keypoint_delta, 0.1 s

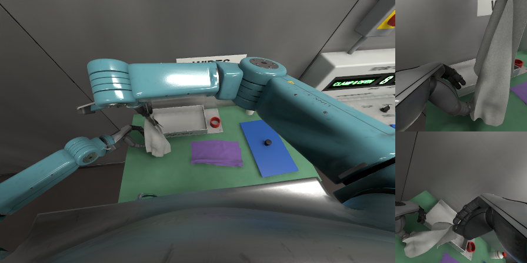R -171 348 292, 0 100 1, -11 -1 99, 0, tips 16 39 123, 24 53 125, 6 52 125. L -245 532 284, 56 83 8, 12 1 -99, 45, tips 15 -17 124, 24 -76 125, 6 -77 125. Base. Head -7 58. Camera 667, 0 85 53, 100 0 0

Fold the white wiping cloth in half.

R500500500t500508498i499496498m500496498 L488502485512496506501495516t500503500i500497500m500497500 B500500500 E501500
